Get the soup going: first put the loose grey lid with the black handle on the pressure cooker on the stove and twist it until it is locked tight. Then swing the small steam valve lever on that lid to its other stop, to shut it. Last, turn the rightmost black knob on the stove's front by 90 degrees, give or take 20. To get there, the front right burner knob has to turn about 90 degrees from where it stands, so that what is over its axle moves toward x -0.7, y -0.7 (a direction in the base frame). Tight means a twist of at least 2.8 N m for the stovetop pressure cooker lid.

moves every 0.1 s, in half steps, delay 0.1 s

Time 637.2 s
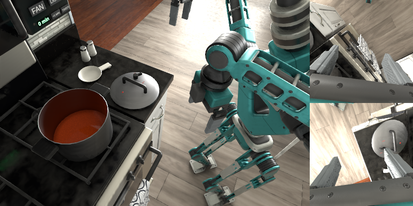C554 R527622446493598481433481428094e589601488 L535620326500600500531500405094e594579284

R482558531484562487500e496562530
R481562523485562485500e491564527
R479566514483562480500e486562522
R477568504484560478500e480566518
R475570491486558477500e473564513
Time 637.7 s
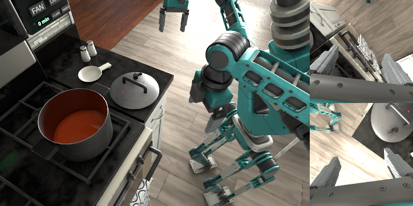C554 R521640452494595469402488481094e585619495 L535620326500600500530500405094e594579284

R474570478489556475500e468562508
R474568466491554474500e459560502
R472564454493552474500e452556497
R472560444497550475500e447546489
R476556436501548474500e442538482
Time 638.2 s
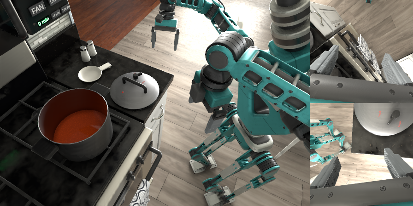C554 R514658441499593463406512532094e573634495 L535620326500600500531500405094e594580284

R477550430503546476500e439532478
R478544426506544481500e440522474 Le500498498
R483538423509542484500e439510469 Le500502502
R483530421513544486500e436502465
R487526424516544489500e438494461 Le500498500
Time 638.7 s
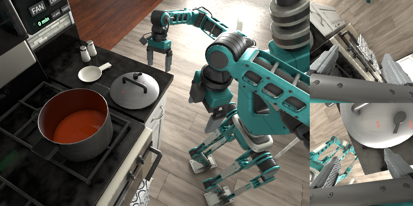C554 R508669421502595470430523568094e556639487 L535620326500600500530500405094e594579284

R489522431517542495500e443484460 Le500502500
R490516435518540500500e449476457
R491512441518540504500e452470456
R492510449517542507500e460460457
R492508458518542512500e465454458
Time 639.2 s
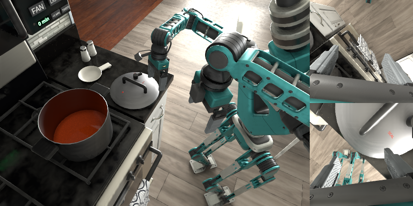C554 R505674404493599487462509592094e542632475 L535620326500600500530500405094e594579285

R491504465517540516500e470452457
R487500473515540519500e476448456
R485496483514540523500e483446460
R484494489511538525500e489448463
R483492495509534524500e495446464
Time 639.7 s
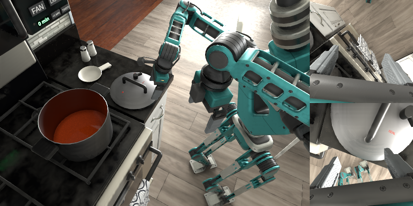C554 R502674397473596508499492600094e536618463 L535620326500600500531500405094e594579285

R482488500509534526500e498448467
R480486506507532528500e502450468
R482484509505528527500e507452473
R482482511503526527500e509456473
R481482513501524525500e511460476
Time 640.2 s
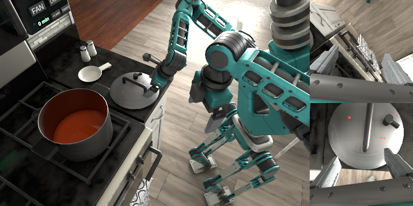C554 R496670398454586524530490595094e537604455 L535620326500600500531500405094e594579285

R483482515502522523500e511462478
R485482515502518521500e512468482
R487482514500516520500e511472484
R489484512499514516500e511476486
R492486511500510512500e508482489
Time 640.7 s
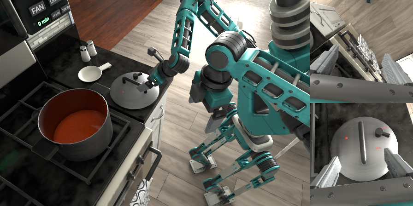C554 R492665402443575533547497588094e540595450 L535620326500600500531500405094e594579285

R493490507500508510500e506488491
R495494505500506508500e504490493
R497496504
hold
hold
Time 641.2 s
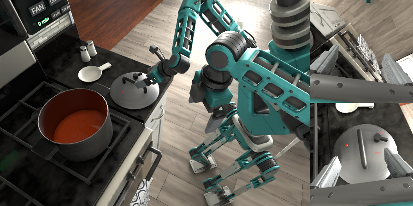C554 R491663404440572536551500586094e541593449 L535620326500600500531500405094e594579284

R493510503503500505460e490514500
R486522507506500511460e477532502
R475538513511500518460e466548497
R466548520514500523460e460560494
R465550522513500519463e465566501
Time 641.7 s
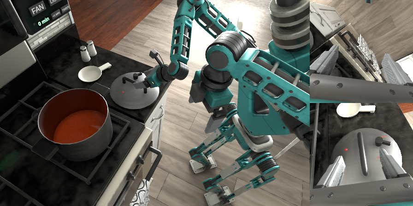C554 R486671406432561541551500586066e534603448 L535620326500600500531500405094e594579284

R465542522507502514500e474564509
R466532520504500509500e483554515
R470526518e492544521
R476518516500500500500e497528516
R484512509
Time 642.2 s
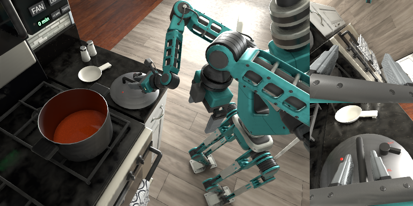C554 R477680412428554544552500586038e530616452 L535620326500600500531500405094e594579284

hold
R498502502
R500500502500500500462
hold
hold
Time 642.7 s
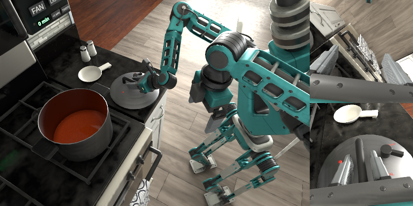C554 R476680412428555544552500585033e530617452 L535620326500600500531500405094e594579284

hold
hold
hold
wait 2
R500496498 L500496500
R500484498e500484500 L500484500e500486500
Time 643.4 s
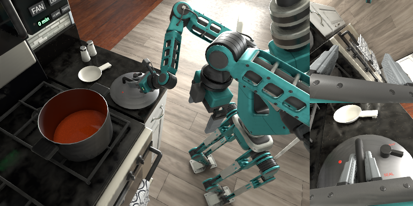C554 R476680412428555544552500585019e530617452 L535620326500600500531500405094e594579285

R500466498e500466500 L500468500e500468500
R500450500e502456502 L502456500e500458500
R502440498e503452505 L502448500e500456502
R500444498e504452503 L500450500e500458502
R500454498e502456500 L502460498e500460500
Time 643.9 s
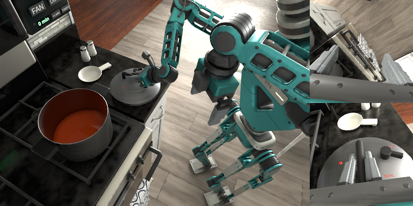C554 R476668412429555543552500586019e531606453 L534608326500600500531500405094e594569285

R502458500e500460500 L502464498e500462500
R502458500e500460500 L500462500e500462500
R500460500e500462500 L500462500e500460500
R500464498e498462498 L502466500e500460498
R502472498e496466497 L502476500e499462496
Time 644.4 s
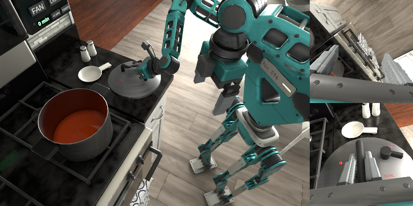C554 R476658412429555544552500585019e531595453 L535598326500600500530500405094e594558285

Re497482495 L500488500
hold
R500498500 L500500498
hold
hold
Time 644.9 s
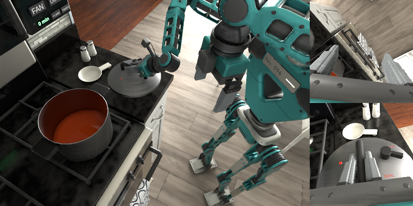C554 R476656412429555544552500585019e530593452 L534596326500600500531500405094e594555284

R500486498500496502500 L492508500503488507460
R500474498500490502500 L482518500507476514460
R499454494502480502500e521496539 L472530498511462518460
R498436491502470502500e532496555 L462536498516452524460
R494420489502464502500 L457540502520448524460
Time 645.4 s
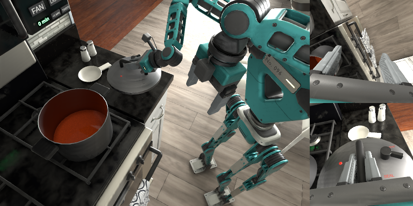C554 R476648411422554532538500592019e535592460 L528603326486599506554513417073e596556281

R493410484502462502500 L459540500524448525460
R489414475501460504500 L460538498526450523460e518502481
R481426464499460504500 L457538500528450522460e515500487
R471450451499460504500 L457538500530452522460
R461470439501460504500 L457538500535454521463e503516476
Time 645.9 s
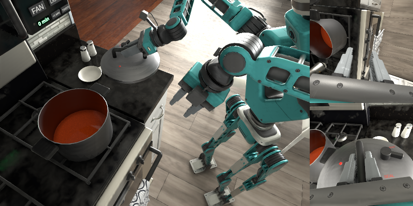C554 R471628403414551501501501600019e543589471 L516614326459590517579544457028e600557276

R454486426502458502500 L458536498537454520500e497520475
R449494417500458502500 L460536498539454518500e492520478
R449498417500460502500 L460536498542458516500e490522480
R451500419500460502500 L459536500544460515500e485526483
R452500421500462502500 L462534498544462513500e481530482
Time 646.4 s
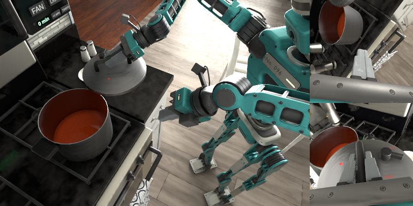C554 R457627381420550468462500593019e537589462 L505624326437573526577563511000e597563270

R456502426500464500500 L464532499544466513500e478536477
R461502431500466500500 L467530500542472512500e476554467
R464500436500468500500 L471528500541474510500e473582452
R463498438500470500500 L470524498541476510500e473600450
R463496438500470500500e465546450 L468524496541478510500
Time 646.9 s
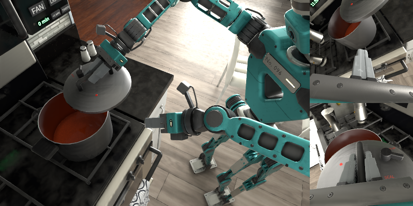C554 R445628363434550444435500576019e530588448 L496633326423554533562556555000e590581260

R465498440500470502500e460580453 L470524496541480508500
R464502444500470502500e465580442 L470524498543480509500
R465504442500470502500 L466528497549480510500
R469502443500472502500 L466530497551482510500
R478504459500480502500 L472526497545486509500
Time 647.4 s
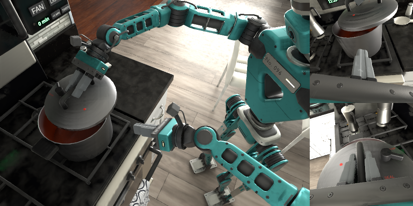C554 R435629345455550426415500552019e521607429 L485641325412530536544526586000e586613254

R483502474500488502500 L478522500539490508500e505610507
R487500483500492502500 L479520504535494507500e511626518
R491500484 L480520500534494505500e515628529
R492502488 L485518495530494504500e516604532
L493508496516496503500e510556520
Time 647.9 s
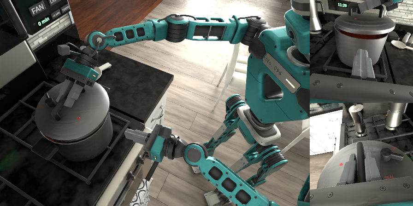C554 R432631341459550424412500548019e521610414 L480646325409516538538502592000e589643259

R500496500
R500494500500500500500
hold
hold
hold
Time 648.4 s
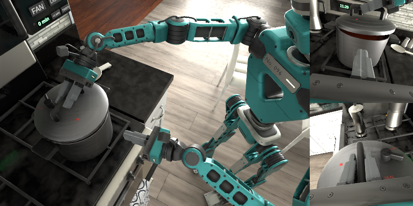C554 R432631341459550424412500548019e522610413 L480646325408514537538500593000e589646260

R502496502
R502494502
L502498502
hold
L502498500
hold
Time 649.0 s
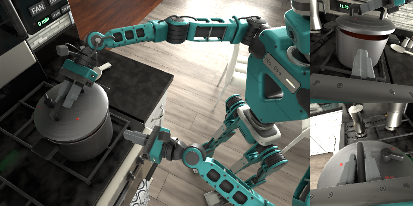C554 R432631341459550424412500548019e522610413 L480646325408514537538500593000e589646260

hold
R502500500 L493502505
R504506499 L478508510e486516522
R504514499500500498500 L456516518e471526541
R504518501 L438526524e460526555
R502516500 L438526526e458520559
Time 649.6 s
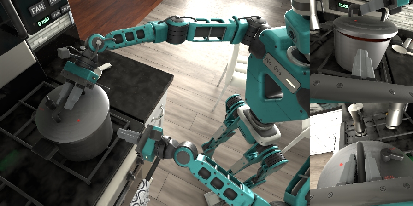C554 R433633340459550424412500548019e521611414 L471650328408514538538500592000e583650268

R502516500 L446520524e463512552
R502510498502504500500 L460512515e474506538
R503510496504514499500 L476506507e485504524
R505516493502524498500 L489502506e493504515
R509524487502532498500 L493500507e495506513
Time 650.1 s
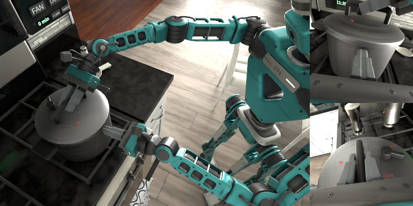C554 R432635341451550429418500557019e521611419 L462653332408514537538500593000e577652277

R514532482502532498500 L492502509e495506513
R519540477502530498500 L490502510e493504513
R524546472501530496500 L489502514e491502515
R524550470501530494500 Le491500515
R525552468502530492500e507472454 L490502518
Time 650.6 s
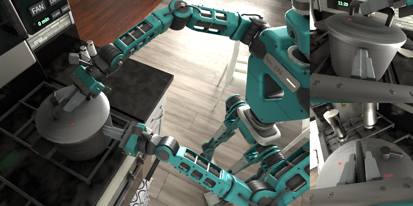C554 R431635343430548447439498579020e523597420 L462653332408514536536501593000e578655279

R521552465500534492500e502504458 L491502523
R519550465500536492500e501514451 L491502527e489500516
R517550465499538494500 L490500531e489498516
R515550464497542493500 L491500533
R515550464497544493500 L491500535
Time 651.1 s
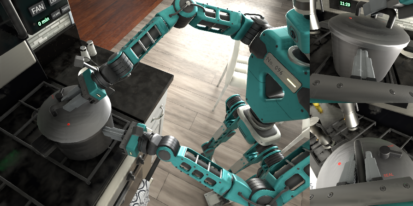C554 R432635344418549470465498594020e524595414 L462653332407514534534501594000e578657281

R515550466499546494500 L491502533
R514548468499546494500 L489502533
R514548470497546493500 L488504530
R514548472497544495500 L489502535
R516548471497538495500 L491502537
